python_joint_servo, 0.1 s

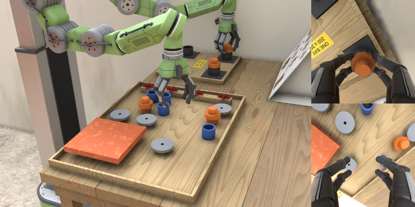R joints 8 28 52 33 119 149 67, 617 -276 953, 1 0 -100, 72 69 1, 61, tips 19 -38 147, 18 38 147, -18 38 147, -18 -38 147. L joints 28 43 18 43 132 131 -21, 594 470 875, 0 0 -100, 58 82 0, 43, tips 19 29 146, 18 -30 146, -18 -29 146, -18 30 146. Torso joints 669. Base. Camera 1041 -1303 1515, -39 80 -46, 91 41 -5
right.servo_j([0.145, 0.492, 0.909, 0.576, 2.081, 2.598, 1.173])
right.gripper.move(0.061)
right.move_thumb(0.019, -0.038, 0.147)
right.move_index(0.018, 0.038, 0.147)
right.move_middle(-0.018, 0.038, 0.147)
right.move_ring(-0.018, -0.038, 0.147)
left.servo_j([0.483, 0.758, 0.308, 0.753, 2.301, 2.292, -0.365])
left.gripper.move(0.043)
left.move_thumb(0.019, 0.029, 0.146)
left.move_index(0.018, -0.030, 0.146)
left.move_middle(-0.018, -0.029, 0.146)
left.move_ring(-0.018, 0.030, 0.146)
torso.move(0.669)
base.move(0.000, 0.000, 0.000)

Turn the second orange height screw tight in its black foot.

right.move_index(0.018, 0.039, 0.147)
left.servo_j([0.483, 0.758, 0.307, 0.754, 2.301, 2.292, -0.362])
left.gripper.move(0.050)
left.move_thumb(0.019, 0.035, 0.146)
left.move_index(0.018, -0.034, 0.146)
left.move_middle(-0.018, -0.035, 0.146)
left.move_ring(-0.018, 0.035, 0.146)
